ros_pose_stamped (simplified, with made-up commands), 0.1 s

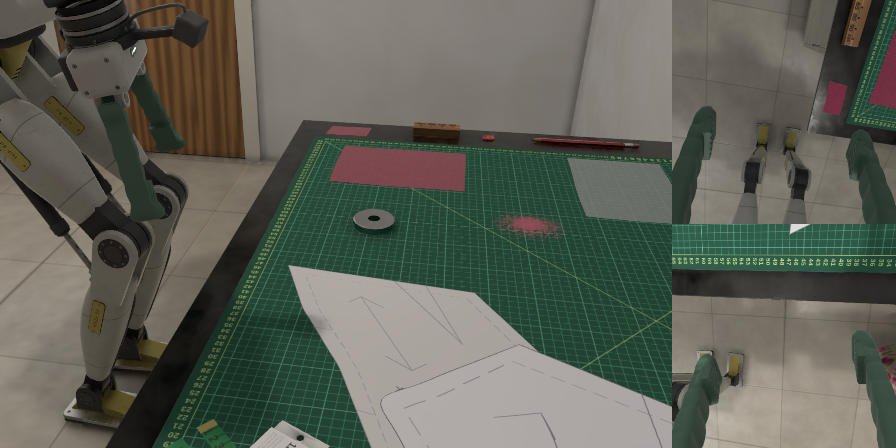R 422 -541 120, 15 17 -97, 20 -97 -14, 124. L 590 45 250, 0 0 -100, 0 -100 0, 124. Camera 724 -1155 423, -14 86 -49, 99 17 0
right_pose: {position: {x: 0.4223, y: -0.5411, z: 0.1196}, orientation: {x: -0.989, y: -0.094, z: -0.084, w: 0.078}}
right_gripper: {position: 0.1240}
left_pose: {position: {x: 0.5895, y: 0.0448, z: 0.2503}, orientation: {x: 1.000, y: 0.000, z: -0.001, w: 0.000}}
left_gripper: {position: 0.1240}

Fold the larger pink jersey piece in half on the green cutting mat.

right_pose: {position: {x: 0.4284, y: -0.5128, z: 0.0997}, orientation: {x: -0.983, y: -0.118, z: -0.087, w: 0.109}}
left_pose: {position: {x: 0.5898, y: 0.0447, z: 0.2522}, orientation: {x: 1.000, y: 0.000, z: 0.000, w: 0.000}}
